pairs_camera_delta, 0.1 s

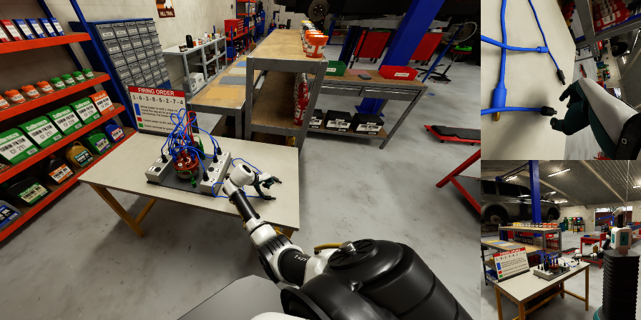R 125 153 823, 42 80 43, 48 -60 64, 26, tips 15 18 124, 15 75 125, 7 44 74, -10 40 66, -22 39 60. Base. Head -30 42. Camera 725, 0 -74 -67

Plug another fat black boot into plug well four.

position x=-8 y=-3 z=+4 rotation rx=-3.6 ry=+2.9 rz=-6.8 thumb thumb_x=+0 thumb_y=+0 thumb_z=+0 index index_x=+0 index_y=+0 index_z=+0 middle middle_x=+0 middle_y=+0 middle_z=-1 ring ring_x=+0 ring_y=+0 ring_z=+0 little little_x=+0 little_y=+0 little_z=+0 | base forward=+0 left=+0 turn_left=+0.0
